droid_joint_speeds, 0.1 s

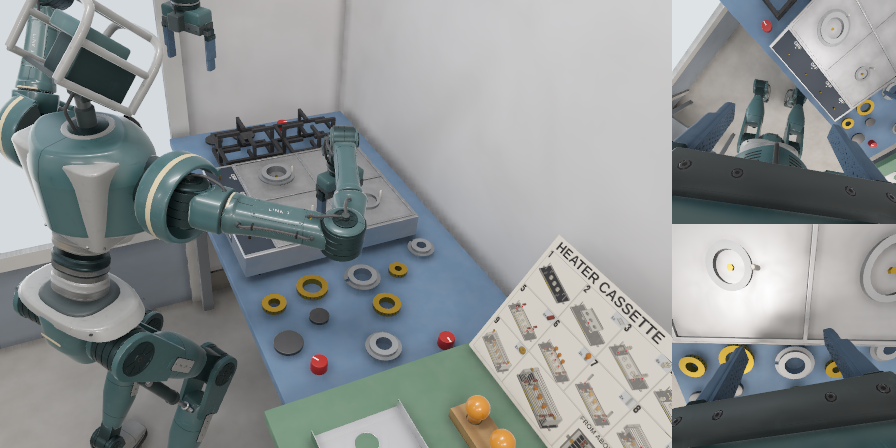R joints 76 71 -71 107 -92 96 -35, 419 -359 141, 0 1 -100, 94 -34 -1, 90. L joints 151 12 -109 80 -32 99 -118, 352 22 462, 0 0 -100, 0 -100 0, 110. Torso joints 344. Base. Camera -634 -951 1066, 68 38 -62, 53 -85 6

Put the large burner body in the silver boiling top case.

[-0.30, 0.60, -0.05, -0.09, 0.00, -0.41, -1.57, 0.19, 0.00, 0.00, 0.00, 0.00, 0.00, 0.00, 0.00, 0.00, 0.000, 0.000, 0.000, 0.00]
